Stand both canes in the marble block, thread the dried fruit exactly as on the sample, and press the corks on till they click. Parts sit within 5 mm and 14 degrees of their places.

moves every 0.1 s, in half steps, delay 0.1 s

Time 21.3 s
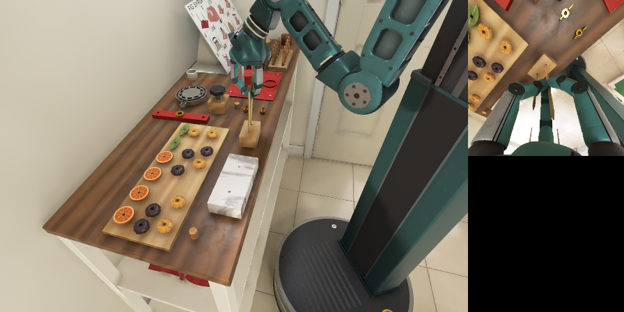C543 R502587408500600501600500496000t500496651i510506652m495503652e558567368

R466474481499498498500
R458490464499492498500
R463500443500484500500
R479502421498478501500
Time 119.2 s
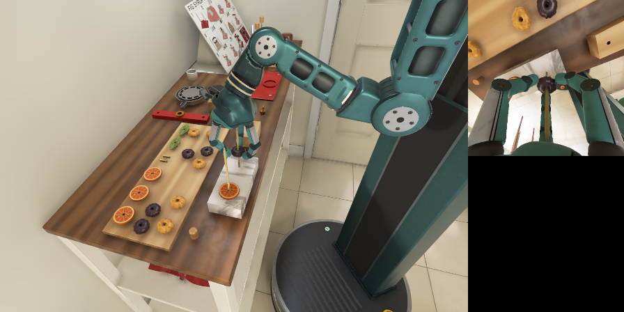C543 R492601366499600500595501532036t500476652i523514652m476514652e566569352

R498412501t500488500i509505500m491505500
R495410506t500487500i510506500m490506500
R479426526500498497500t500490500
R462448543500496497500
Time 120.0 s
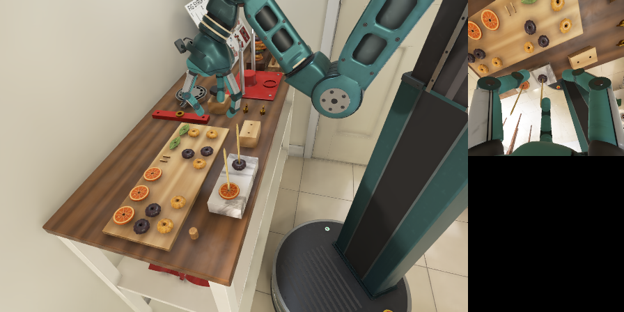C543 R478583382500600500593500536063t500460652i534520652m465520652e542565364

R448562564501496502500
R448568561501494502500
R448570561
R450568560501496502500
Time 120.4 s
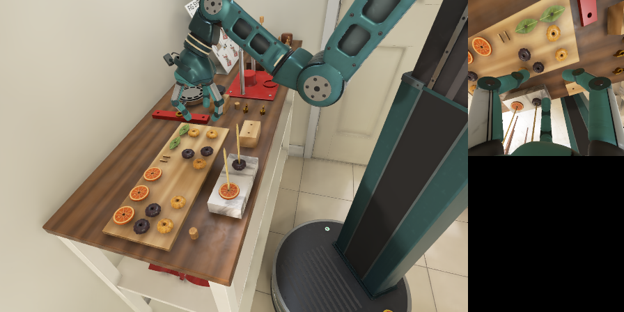C543 R467597396501600499592500539063t500460652i534520652m465520652e536562371

R455562556
R460554547502496503500
R471540534
R483524520501498502500
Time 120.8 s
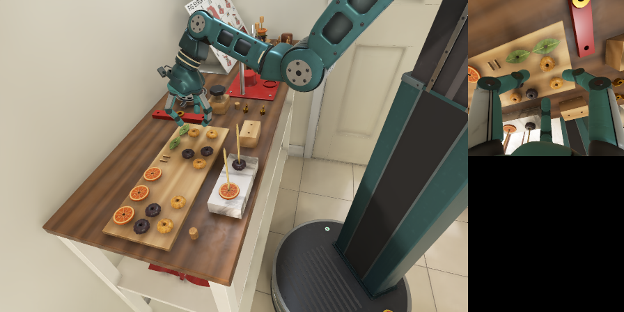C543 R459608407500600500591500541063t500460652i534520652m465520652e529557377

R492512509
R497506502
R498502501
hold
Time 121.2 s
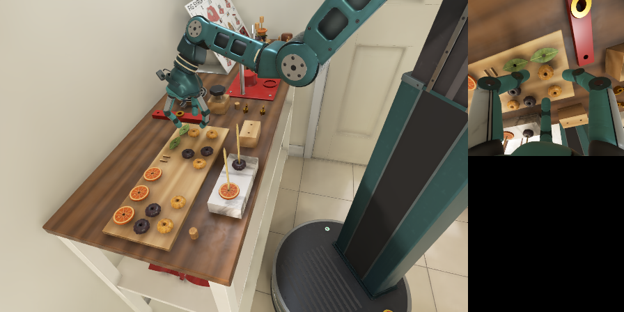C543 R458610408500600500591500542063t500460652i534520652m465520652e528556378

hold
hold
R500512500t500504500i496498500m504498500
R497524500
R497532500t500504500i496498500m504498500
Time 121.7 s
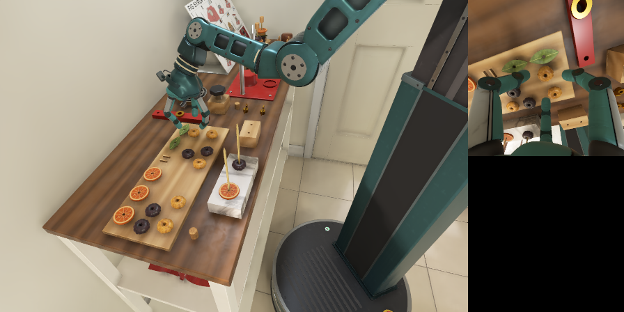C543 R458613408500600500591500541058t500463652i532519652m468519652e528556378

R497536500t500504500i496498500m504498500
R499534498t500504500i496498500m504498500
R500528500t500504500i496498500m504498500
R500518500t500504500i496498500m504498500
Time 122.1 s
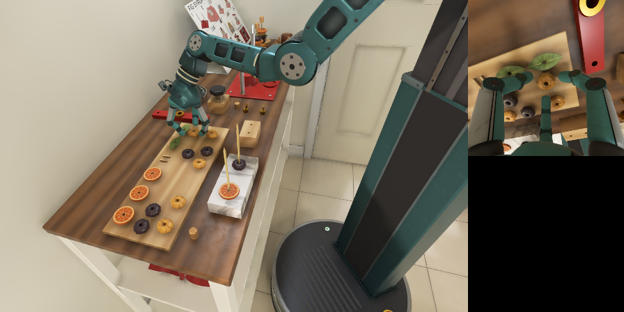C543 R457620408500600500591500542048t500468652i528516652m472516652e527556378

R500510500t500504500i496498500m504498500
R500504500t500504500i496498500m504498500
R500502500t500504500i496498500m504498500
Rt500504500i496498500m504498500
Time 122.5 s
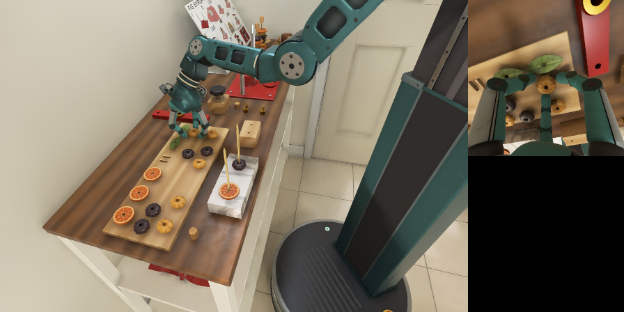C543 R457621408500600500591500542039t500473652i524514652m476514652e527555378

R500498500t500504500i496498500m504498500
R500484500t500504500i496498500m504498500
R502466496t500499500i499500500m501500500
R508450484t500502499i495497498m505497498
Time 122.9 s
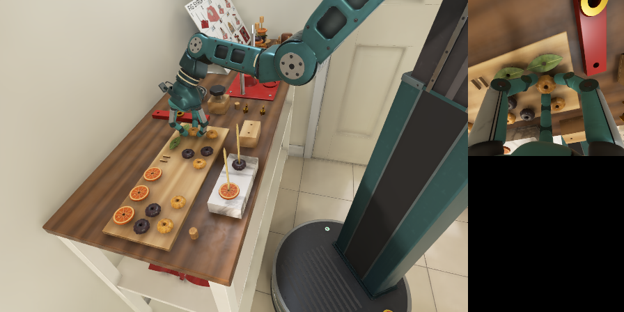C543 R457618408499600500591501542033t500475652i522512653m478513653e528556378

R516440468t500506498i491495496m509495496
R527438445500498500500
R536440428t500506498
R540442420499496498500i493496497m507496497
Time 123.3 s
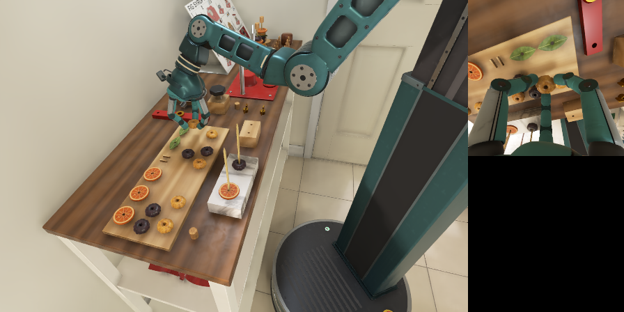C543 R462605397499600500591501542031t500476652i520512652m480512652e534561371

R541442417
R541444417499498498500
R541444417499498498500
R541442417499496498500
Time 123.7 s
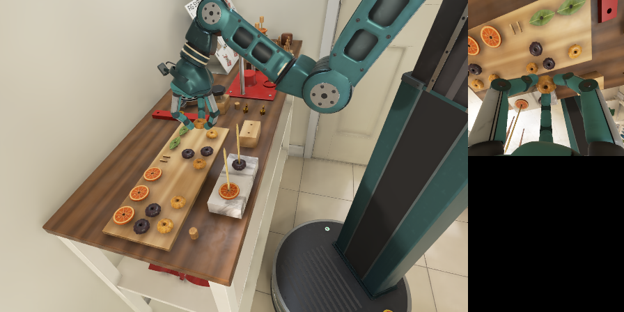C543 R471592380499600500590501544031t500476652i520512652m480512652e541565363

R541442417
R537448425499498498500
R531456435499498498500
R523468453
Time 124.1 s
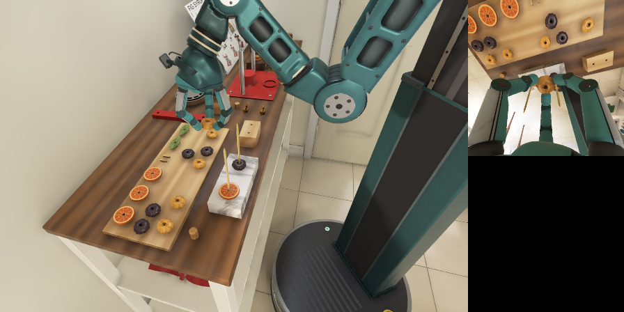C543 R478581363499600500589501546031t500476652i520512652m480512652e543566358

R514480472
R506490485
R502496493
R500498497500498500500
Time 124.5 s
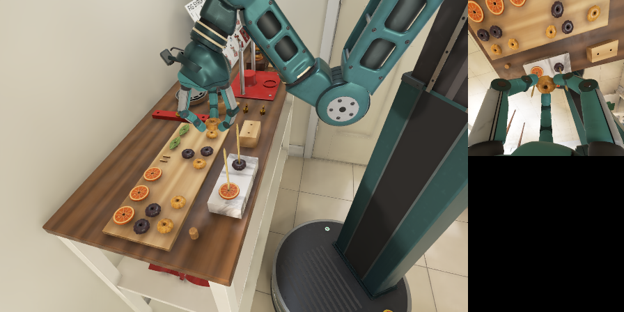C543 R480578359500600500589500546031t500476652i520512652m480512652e543566357

R499498498
hold
hold
hold
R506500491
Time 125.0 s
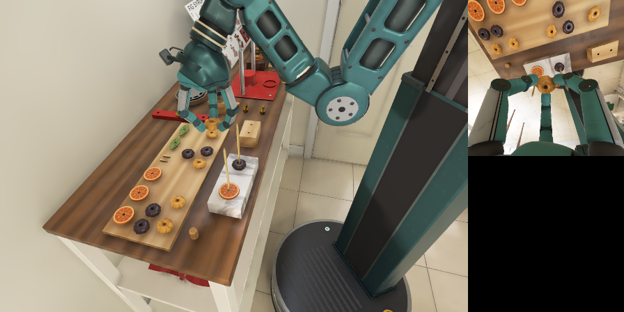C543 R480578359500600500588500547031t500476652i520512652m480512652e542566357

R512500479
R517500462
R521500452
R521500454
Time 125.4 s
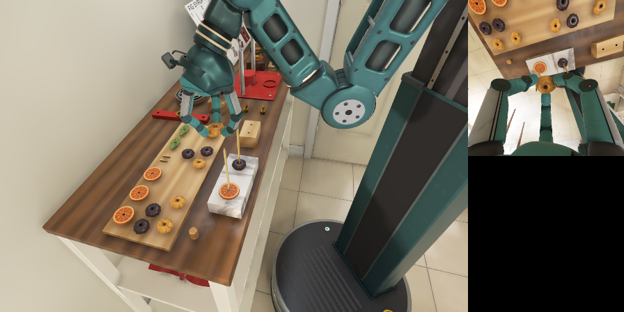C543 R484578352500600500588500547031t500476652i520512652m480512652e545567354

R518502464
R512506476
R506508485
R502510493
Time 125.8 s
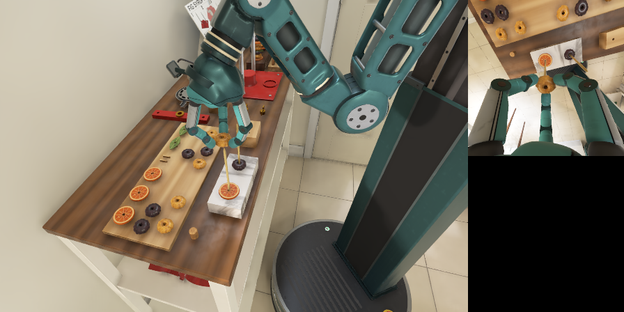C543 R486579346500600500588500547031t500476652i520512652m480512652e549568352

R500516497
R500520500
R500526500i494495497m506495497
R500534500i494495497m506495497
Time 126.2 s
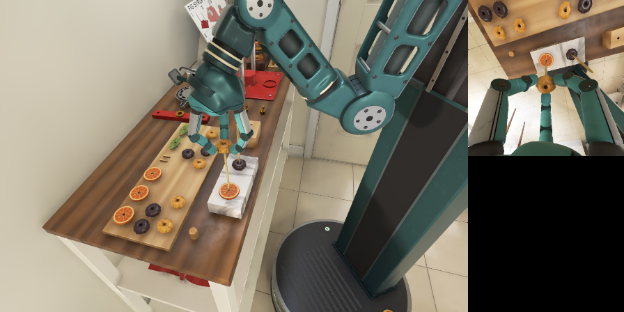C543 R486583345500600500588500547031t500476652i520512652m480512652e552568352

R501546502i494495497m506495497
R501560502i494495497m506495497
R500570500i494495497m506495497
R500572500i494495497m506495497
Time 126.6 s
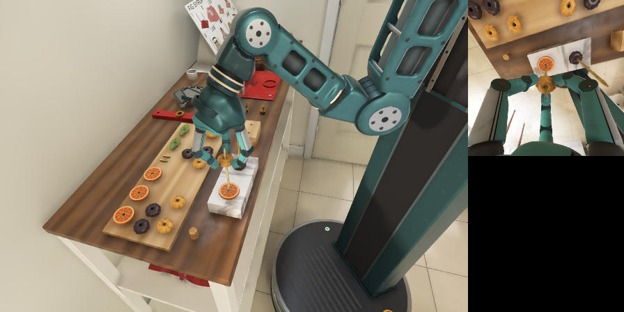C543 R486595345500600500588500547030t500476652i520512652m480512652e560569352

R500568500i494495497m506495497
R500552500i494495497m506495497
R500534500i494495497m505495497
R500516500i494495497m505495497
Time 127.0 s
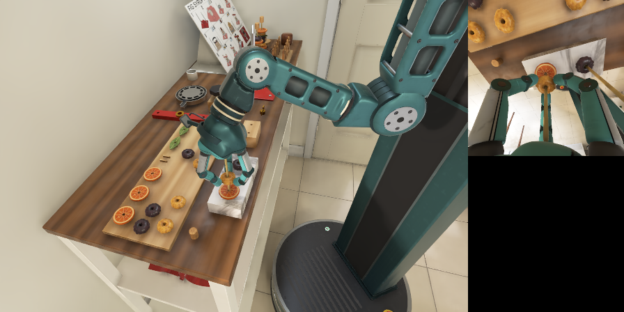C543 R486607345500600500588500547030t500476652i520512652m480512652e565569352

Ri494495497m505495497
Ri495495498m506495498
Ri495495498m506495498
Rt500504498i496496498m504496498
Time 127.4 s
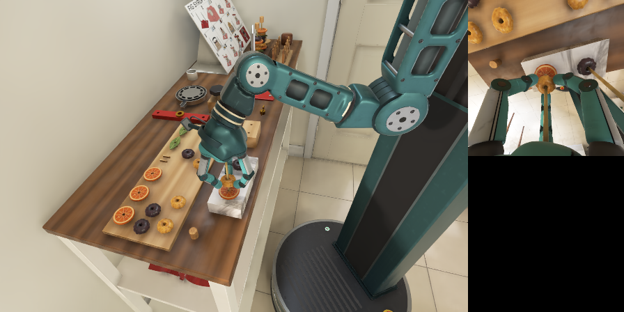C543 R486608345500600500588500547031t500476652i520512652m480512652e565569352

Rt500501499i498499499m501499499
R498496501t500499500i500500499m499500500
R498482501t500499500i501501500m499501500
R500464500t500498500i502501500m499501500
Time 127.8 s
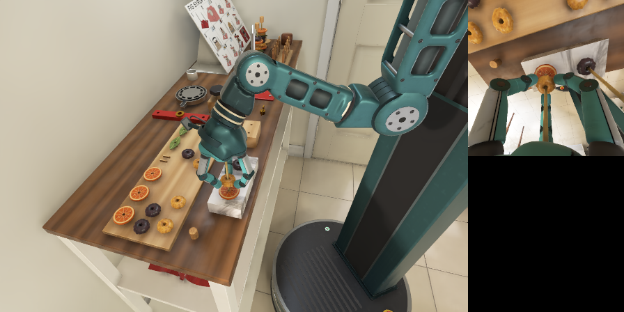C543 R486606346500600500588500547033t500475652i521512652m478513652e565569352

R500440500t500497500i502501500m498501500
R500420500t500494500i505503500m495503500
R500408500t500489500i510506500m490506500
R496410501t500485500i514508500m486508500
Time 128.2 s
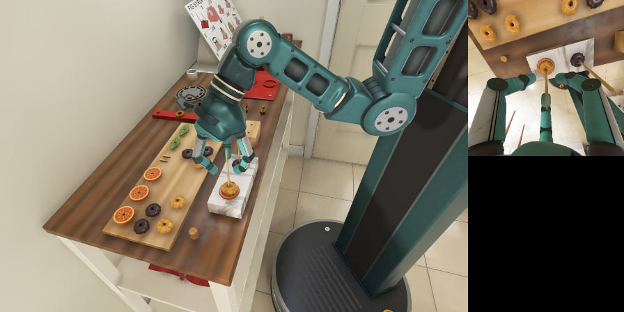C543 R486590346499600500588501547045t500468652i526515652m474515652e557569352

R478430501499498498500t500485500i515508500m486508500
R458456501499494498500
R435490503502490499500
R416520505502488499500
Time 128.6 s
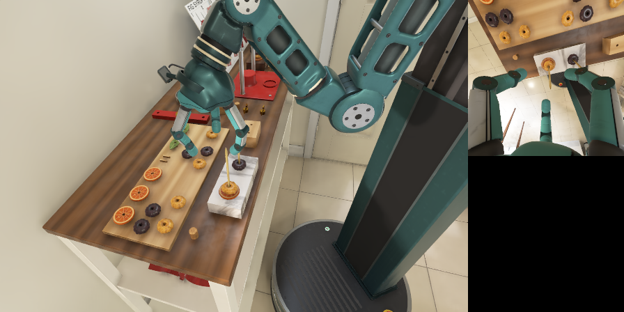C543 R478580346500600500586500550075t500454652i540523652m461523652e543566353

R408544506500488500500
R408556506498486501500
R409562505500486503500
R408564504500486503500
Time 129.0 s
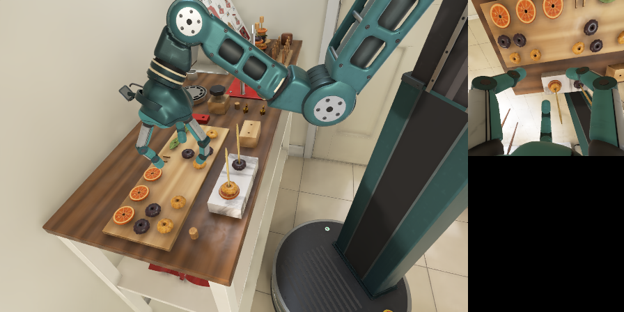C543 R458591348501600500581500559076t500454652i540523652m460523652e531562354

R408564506500488503500
R409562505500488503500
R416558505500488503500
R426550505500490503500
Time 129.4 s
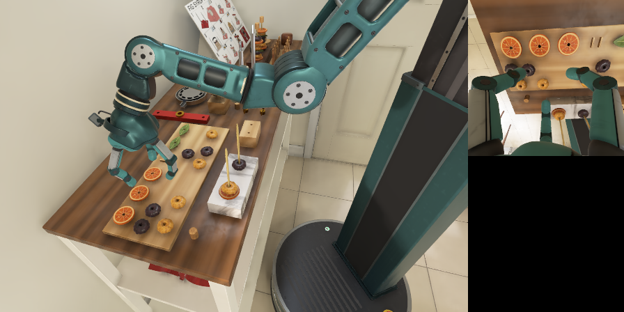C543 R439604349501600500575500566076t500454652i540523652m460523652e517554356

R446536505500492503500
R467524502
R484514502501498502500
R493506500
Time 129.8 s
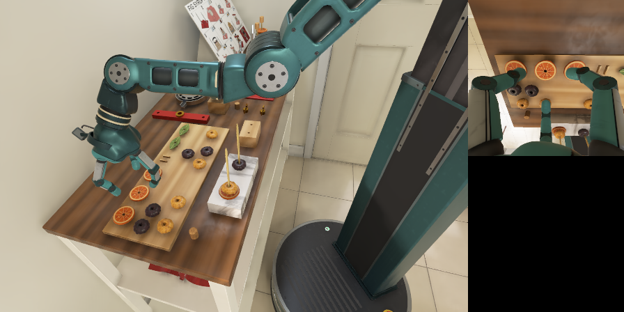C543 R431610350501600500572500569076t500454652i540523652m460523652e509548357

hold
hold
hold
R498512501t500505500i496498500m504498500
R497524500
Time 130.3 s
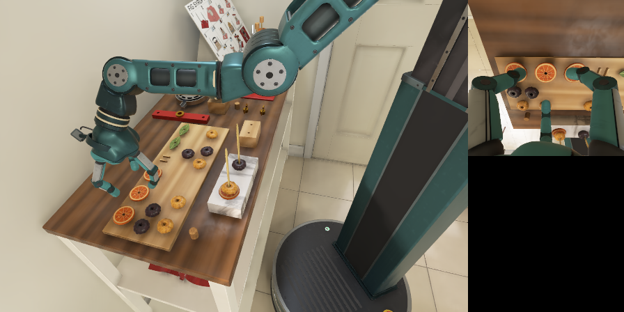C543 R430610350500600500572500569076t500454652i540523652m460523652e508547357

R497534500m504498500
R496536498t500504500i496498500m504498500
R497534500t500504500i496498500m504498500
R497528500t500504500m504498500
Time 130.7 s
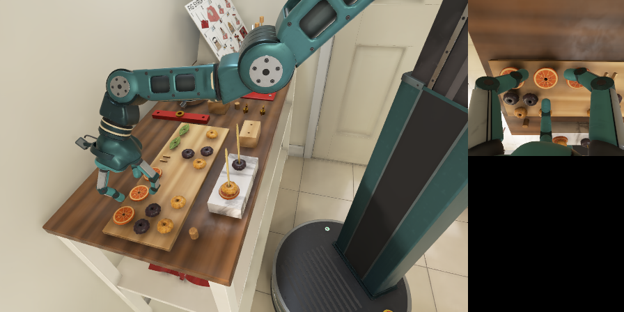C543 R430617350500600500572500569065t500460652i536521652m464521652e506545357

R498518501t500504500i496498500m504498500
R500510500t500504500i496498500m504498500
Rt500504500m504498500
Rt500504500i496498500m504498500
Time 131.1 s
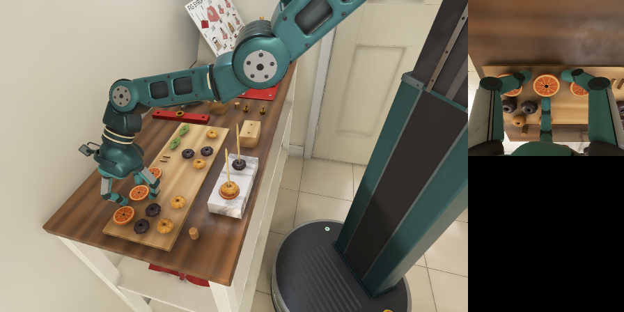C543 R429621350500600500572500569055t500465652i532518652m469518652e505544357

Rt500504500i496498500m504498500
R500498500t500504500m504498500
R500486500t500504500i496498500m504498500
R501470502t500501500i498499500m502499500
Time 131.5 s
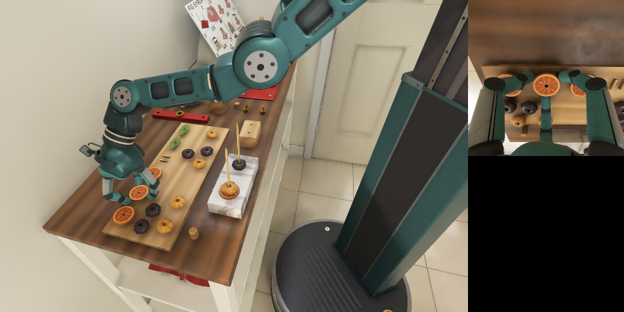C543 R430621350500600500572500569048t500469652i529517652m472516652e506545357

R514450505498504501500t500503499i494497498m506497498
R528438511500508500500t500505498i492495497m508495497
R552438519500514500500t500506498
R569442526500518500500t500507498i492495497m508495497
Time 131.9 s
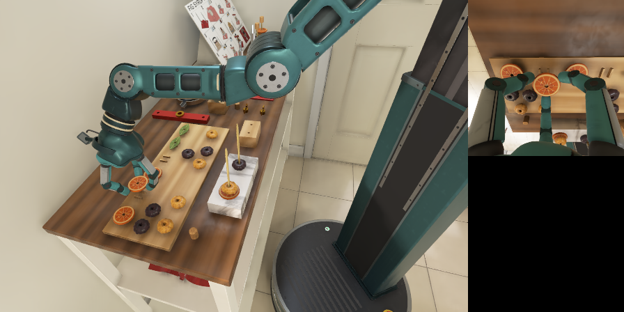C543 R433610352499600500575500566046t500469652i528516652m473515652e515553357

R581446529500520500500
R583444531500522497500i492495498
R583444531500522497500
R581444532500522497500
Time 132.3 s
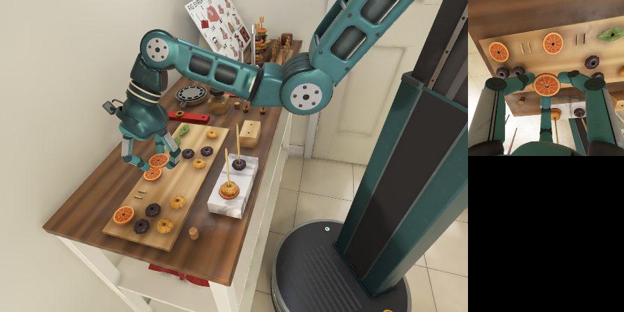C543 R451597358499600500584501554045t500470652i527516652m474515652e530561358

R583444531500522497500
R580446530500522497500
R573450528499518498500
R562458523500516497500
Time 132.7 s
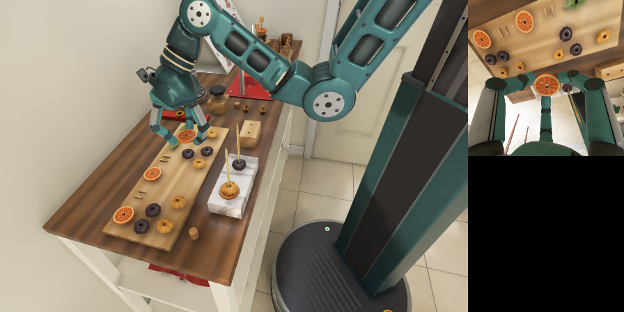C543 R468585364499600500592501540044t500470652i527516652m474515652e539565358

R545470517500512497500
R527482510502508499500
R514490505
R505496504
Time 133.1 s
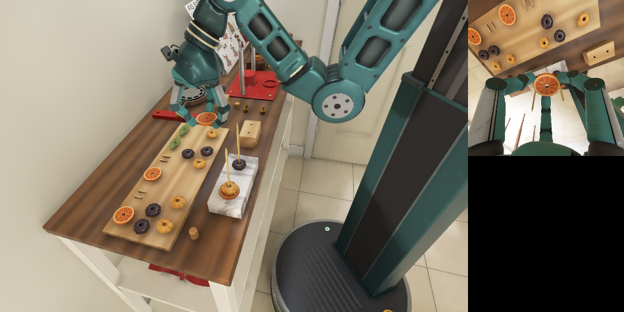C543 R477580367499600500595501532044t500470652i527516652m474515652e542566359

R501498502499500498500
hold
hold
R500500500
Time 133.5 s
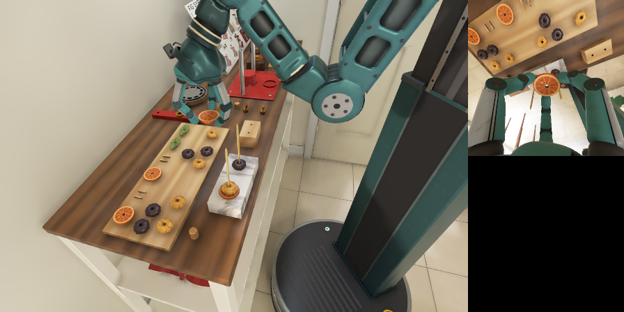C543 R477579367500600500595500532044t500470652i527516652m474515652e541566359

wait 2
R512500499
R526500498
R544500495
R552500493
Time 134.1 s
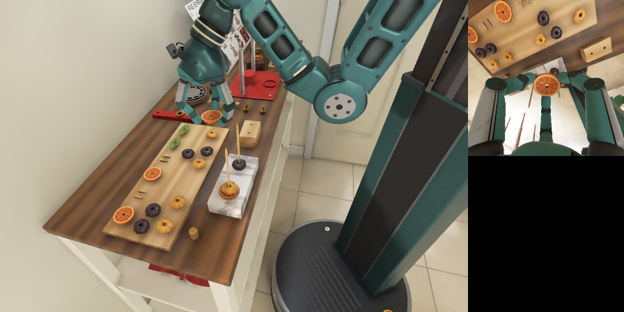C543 R481579367500600500595500532044t500470652i527516652m474515652e546567358

R552500493
R544502495
R528506497
R514510499
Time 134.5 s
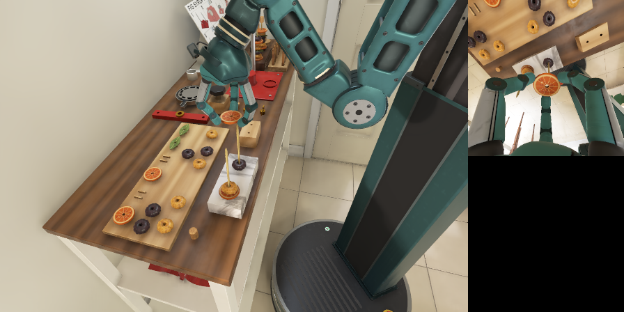C543 R491579365499600500595501532044t500470652i527516652m474515652e553568356

R507512500
R503516500
R502520499
R500524500
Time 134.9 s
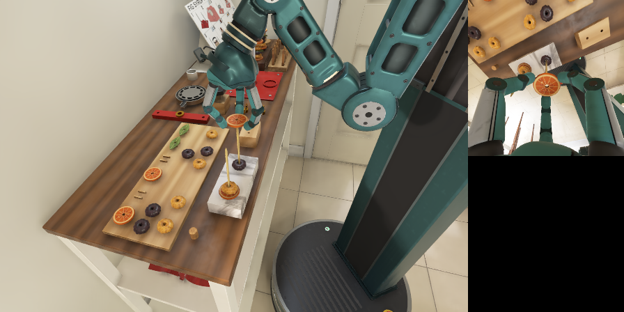C543 R493583365500600500595500532044t500470652i527516652m474515652e557569355

R500534500
R498544501
R498556501
R498566501
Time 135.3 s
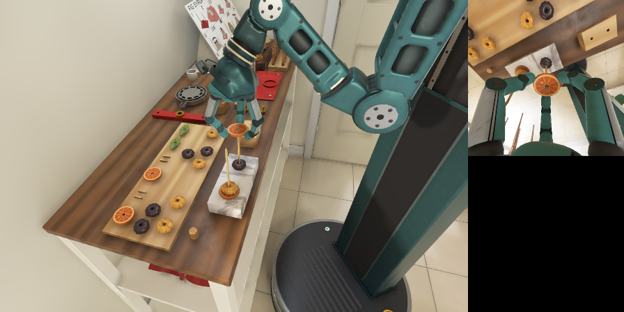C543 R493591365500600500595500532044t500470652i527516652m474515652e563569353

R498568501
R498562501
R498548501
R500532500
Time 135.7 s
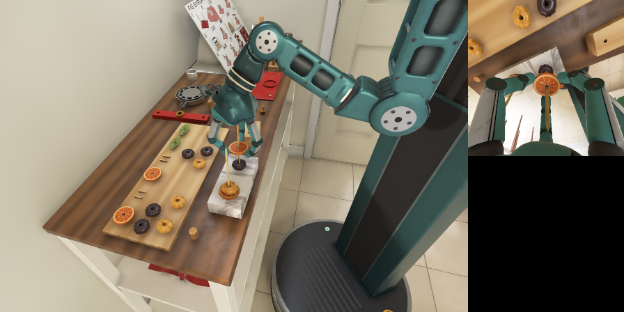C543 R492605365500600500595500532044t500470652i527516652m474515652e568569351

R500514500
R500504500
hold
hold
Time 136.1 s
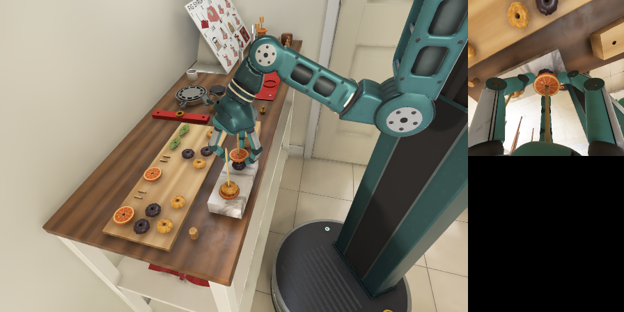C543 R492608365500600500595500532044t500470652i527516652m474515652e569569351

R500498500t500503499i496497498m504498499
R499494498t500499500i499500500m501500500
R500484500i501500500m499500500
R500470500t500498500i501501500m498501500
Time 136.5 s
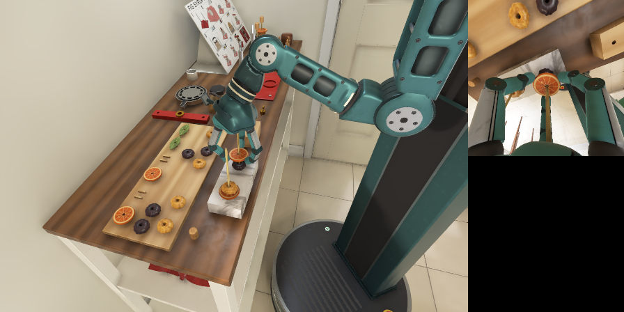C543 R492606365500600500595500532047t500469652i528516652m473516652e568569351

R500448500t500498500i502501500m498501500
R500430500t500497500i502501500m498501500
R498416501t500493500i506503500m494503500
R495412504500496500500i505503500
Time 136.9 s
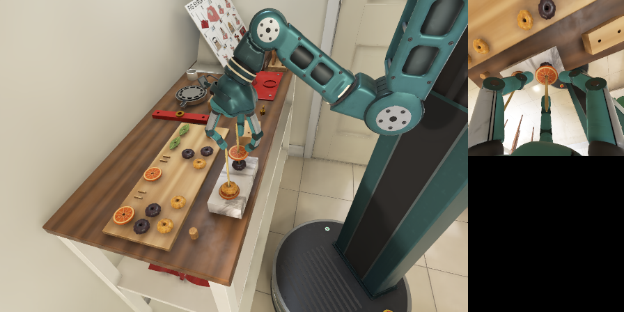C543 R492592365499600500595501532053t500465652i531518652m470517652e562569353

R480422517500490500500
R464442532499484498500
R447476547500480497500
R438508554502478499500
